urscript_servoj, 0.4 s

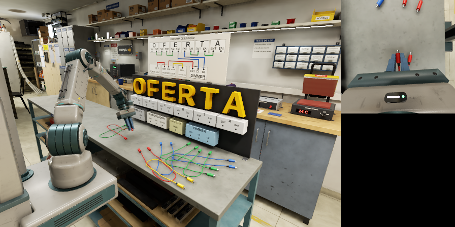R joints -54 42 -27 96 -6 60 124, 505 214 925, 0 -44 -90, -100 -1 0, 12. Torso joints 519. Base. Camera -177 -680 1363, 73 61 -29, 65 -76 2
servoj([-0.9468, 0.7258, -0.4735, 1.6704, -0.0985, 1.0483, 2.1668])
rq_move(228)
set_torso([0.519])
set_base([0.000, 0.000, 0.0000])

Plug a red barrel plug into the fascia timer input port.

servoj([-0.9991, 0.6226, -0.4148, 1.7382, -0.2802, 0.9009, 1.8854])
rq_move(254)
set_base([0.000, 0.000, 0.0004])
